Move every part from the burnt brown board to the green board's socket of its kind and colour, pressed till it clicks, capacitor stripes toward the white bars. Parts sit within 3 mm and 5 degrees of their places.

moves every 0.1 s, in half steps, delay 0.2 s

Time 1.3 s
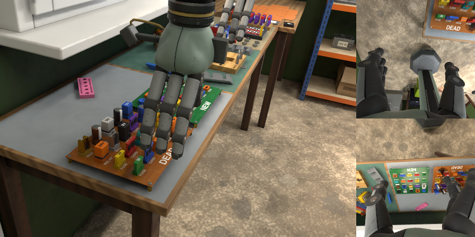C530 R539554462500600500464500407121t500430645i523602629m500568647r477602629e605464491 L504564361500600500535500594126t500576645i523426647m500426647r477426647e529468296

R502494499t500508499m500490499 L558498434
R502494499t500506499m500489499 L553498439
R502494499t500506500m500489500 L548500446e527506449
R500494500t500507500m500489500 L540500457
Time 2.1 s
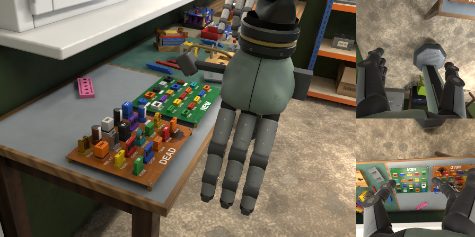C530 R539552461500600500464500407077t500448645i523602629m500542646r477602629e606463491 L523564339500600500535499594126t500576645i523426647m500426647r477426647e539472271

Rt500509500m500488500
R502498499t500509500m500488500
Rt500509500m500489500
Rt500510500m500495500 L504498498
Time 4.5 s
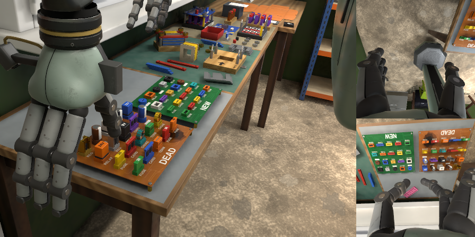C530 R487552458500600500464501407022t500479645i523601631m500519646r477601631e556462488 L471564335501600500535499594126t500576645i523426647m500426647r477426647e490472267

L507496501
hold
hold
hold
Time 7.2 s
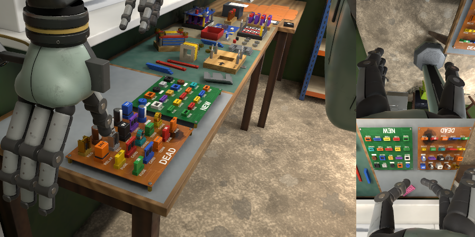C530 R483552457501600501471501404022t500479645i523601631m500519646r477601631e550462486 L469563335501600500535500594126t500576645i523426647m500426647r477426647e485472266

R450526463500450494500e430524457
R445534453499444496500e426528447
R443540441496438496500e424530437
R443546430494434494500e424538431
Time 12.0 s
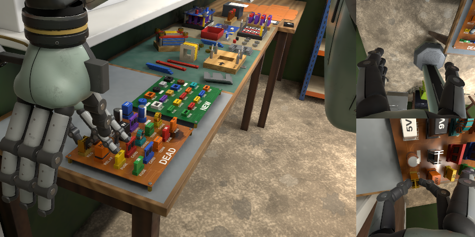C530 R452607406512599496591487461009t500485644i523596635m500512646r477596635e505503440 L469564335501600500535500594126t500576645i523426647m500426647r477426647e485472266

R504492501i500496503r500496503
R504486501i500497502r500497502
R504480501
R503474500
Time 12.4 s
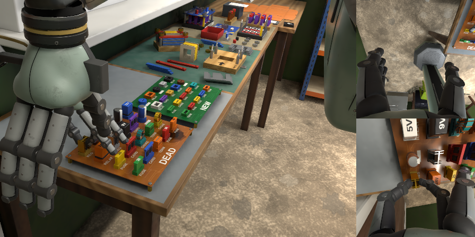C530 R452607406512599496591487461009t500485644i523591639m500512646r477591639e505503440 L469564335501600500535500594126t500576645i523426647m500426647r477426647e485472266

R503476500i500498501r500498501
R503474503
R507462510i500497501r500497501
R515454524i500497502r500497502
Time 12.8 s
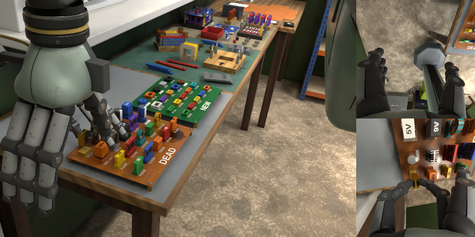C530 R452602407512599496591487461009t500485644i523589640m500512646r477589640e505500441 L469563335501600500535500594126t500576645i523426647m500426647r477426647e485472266

R532456553i500496502r500496502
R546466576i500496502r500496502
R553482591
R555494594499500499500i500497501r500497501
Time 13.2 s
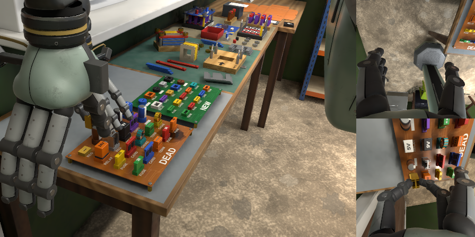C530 R457593414512599496591487461009t500485644i523584643m500512646r477584643e508494449 L469564335501600500535499594126t500576645i523426647m500426647r477426647e485472266

R555498597e546482578
R555498594i500497501r500497501
R555498594500498497500
R557500595
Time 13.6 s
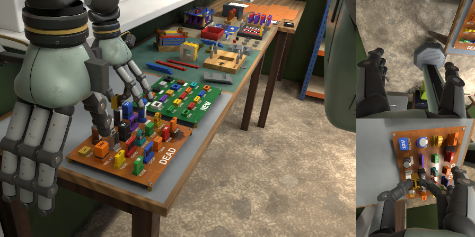C530 R466592432512599495591487461009t500485644i523580644m500512646r477580644e518489468 L469564335501600500535500594126t500576645i523426647m500426647r477426647e485472266

R557500595497500497500
R557498595
R554498595500500497500
R554500593
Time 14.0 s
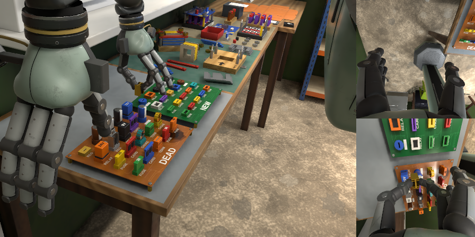C530 R479592455514599494591485462009t500485644i523579645m500512646r477579645e530488483 L469564335501600500535499594126t500576645i523426647m500426647r477426647e485472266

R554498593e555492539
R555502594e555494536
R550516585e548508532
R546532576e538536530
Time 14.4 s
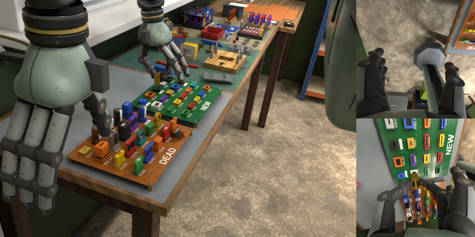C530 R491592476515599494591484462009t500485644i523579645m500512646r477579645e543487494 L469563335501600500535500594126t500576645i523426647m500426647r477426647e485472266

R532542553500500497500
R519546529
R508538511
R504526501e499524504
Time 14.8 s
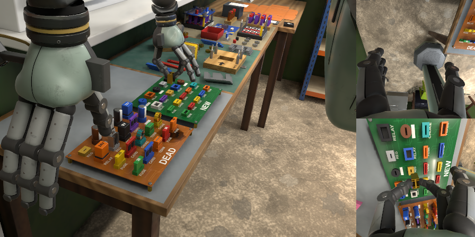C530 R499599490516599494591483462009t500485644i523578645m500512646r477579645e552492501 L469563336501600500535500594126t500576645i523426647m500426647r477426647e485472266

R501510499
hold
R501498499501500501500
hold
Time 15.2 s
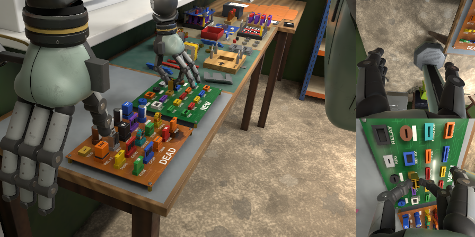C530 R499604491516599494591483462009t500485644i523578645m500512646r477579645e552496502 L469563335501600500535500594126t500576645i523426647m500426647r477426647e485472266

hold
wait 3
R500498497
hold
hold
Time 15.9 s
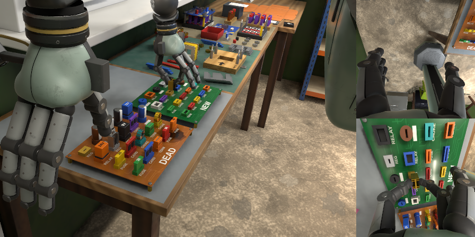C530 R499604490515599495591484462009t500485644i523578645m500512646r477579645e552496502 L469563335501600500535500594126t500576645i523426647m500426647r477426647e485472266

hold
R497498500499502501500
R493498499
R496500499500502500500
R499502499
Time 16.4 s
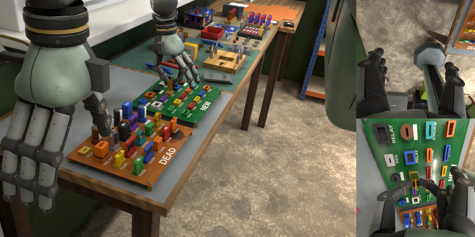C530 R498604490515599494591484461009t500485644i523578645m500512646r477579645e552496502 L469563335501600500535500594126t500576645i523426647m500426647r477426647e485472266

R501504499
R501506499
R501508499
R501508499
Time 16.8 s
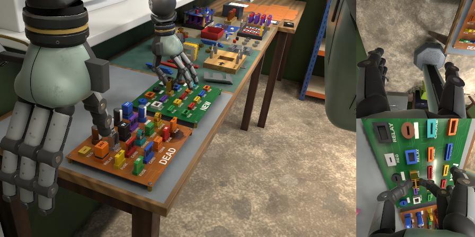C530 R498605490515599494591484461009t500485644i523578645m500512646r477579645e551497501 L469563335501600500535500594126t500576645i523426647m500426647r477426647e485472266

R500510500
R500514500e493518499
R500518500e494524500
R501522501t500528484i500499500r500499500e499524501
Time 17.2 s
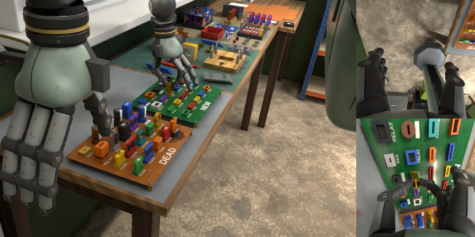C530 R497607490515599494591484461009t500486644i523578645m500513646r477578645e551497501 L469563335501600500535500594126t500576645i523426647m500426647r477426647e485472266

R501522501
R503522500
hold
R503518500
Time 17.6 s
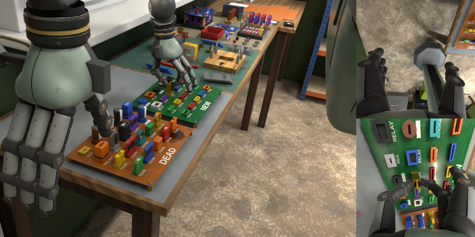C530 R497607490515599494591484461009t500488642i523577645m500514645r477577645e551500501 L469563335501600500535499594126t500576645i523426647m500426647r477426647e485473266

R503512500
R504506499
R504502499
R504498499
hold
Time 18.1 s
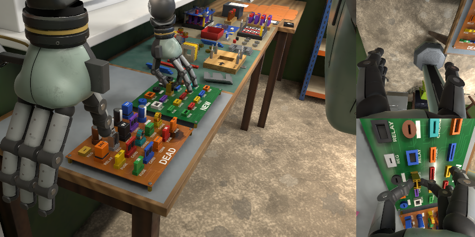C530 R497607490515599494591484461009t500488642i523577645m500514645r477577645e551500501 L469564335501600500535500594126t500576645i523426647m500426647r477426647e485473266

hold
R501498499501500504500
R501496499503500506500
hold
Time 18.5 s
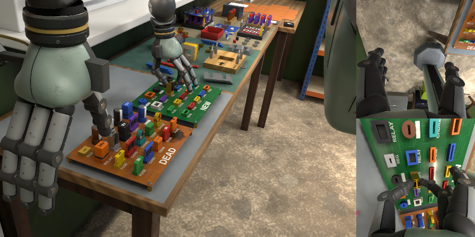C530 R497607490515599494591484461009t500488643i523577645m500514645r477577645e551500502 L469563335501600500535500594126t500576645i523426647m500426647r477426647e486473266

R500494500
hold
Rt500528483m500457470
hold
hold
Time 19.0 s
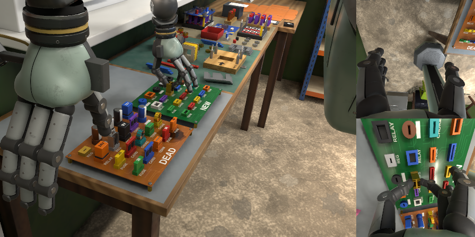C530 R497607490513599495591486461010t500487643i523577645m500514646r477577645e553500502 L469563335501600500535500594126t500576645i523426647m500426647r477426647e486473266

R500498500t500515493m500475488
R501500499t500499500m500499500
Rm500500501
Rm500500499
Rt500500499m500500499
R501498499t500499500i500502499m500500499r500502499
R501496499t500498500i500503499m500501500r500503499
R501490499t500498500i500503499r500503499
R502478490
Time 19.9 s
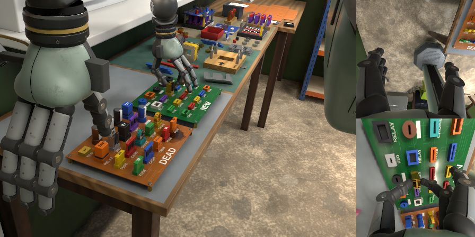C530 R497607490513599495591487461015t500485643i523578644m500517646r477578644e553500502 L469563335501600500535500594126t500576645i523426647m500426647r477426647e486473266

R502466479
R501470452t500499501i500505497r500505497
R501478424t500498501i500510495r500510495
R501490407501498501500t500498501i500515491m500501500r500515491
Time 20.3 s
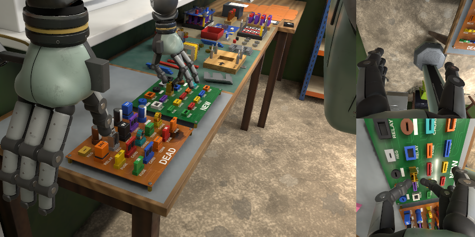C530 R497602487512599495591487461017t500483643i523581643m500518646r477581643e554498502 L469563335501600500535500594126t500576645i523426647m500426647r477426647e486473266

R500496400500498503500t500498501i500514491r500514491e468498484
R501498398500500503500t500498501i500511492r500511492e466496483
R501498401500500503500
R503500400500498503500i500504497r500504497
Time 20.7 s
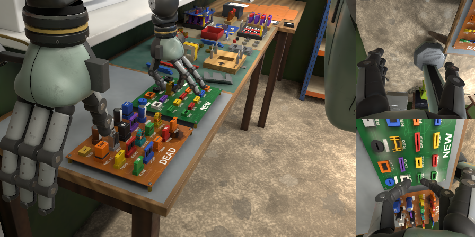C530 R497600467511599496591488461020t500481644i523597634m500518646r477597634e550497500 L469563335501600500535500594126t500576645i523426647m500426647r477426647e485472266

R501498401500498503500t500499500
R501498401m500501501
R500500402500500503500i500502498r500502498
R501508412e447506454
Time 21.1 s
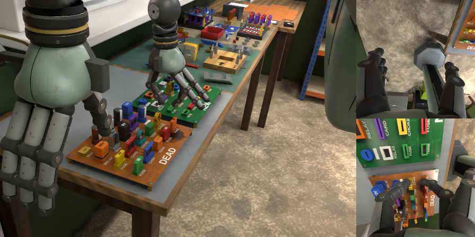C530 R498600446509600497592490462021t500480645i523601631m500518646r477601631e541498495 L469563335501600500535500594126t500576645i523426647m500426647r477426647e485472266

R502516428
R503526452
R502532476i500503497
R501528493r500503497
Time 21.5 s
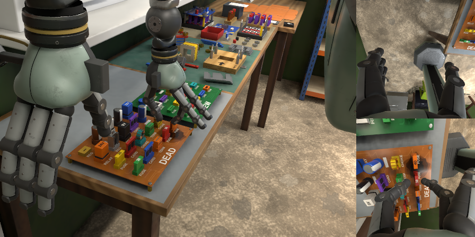C530 R498603428508600497592491462022t500480645i523601631m500520647r477601631e530499486 L469564335501600500535500594126t500576645i523426647m500426647r477426647e485472266

R503520500
hold
hold
hold
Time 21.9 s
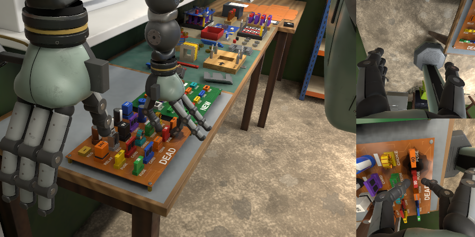C530 R498608426508600496592491462022t500480645i523601631m500519647r477601631e527503484 L469564335501600500535500594126t500576645i523426647m500426647r477426647e485472266

hold
hold
R503500503
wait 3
R503500500501500501500t500503500i500502498m500496500r500502498
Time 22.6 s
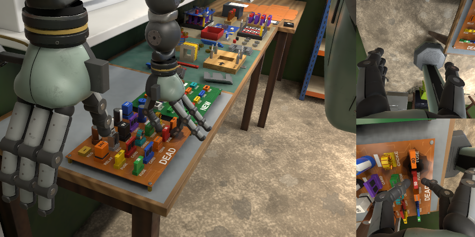C530 R498608427508600496592491462022t500480645i523601631m500519647r477601631e528503484 L469563335501600500535500594126t500576645i523426647m500426647r477426647e485472266

R504502501t500505500m500494500
Rm500494499
R501498501t500505500m500494499
Rt500505500m500494500
Rt500505500
